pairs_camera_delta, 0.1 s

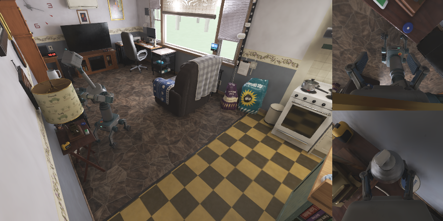R -1276 177 1812, -11 97 -23, -99 -9 12, 60. L -975 -4 1879, 0 81 59, -95 -19 26, 96. Base. Camera 1993, 0 -81 -59

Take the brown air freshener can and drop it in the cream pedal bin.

R: position x=+10 y=-40 z=+23 rotation rx=+0.0 ry=+2.8 rz=+2.0 grip=-9 | L: position x=+0 y=+0 z=+0 rotation rx=-0.1 ry=+0.0 rz=+0.0
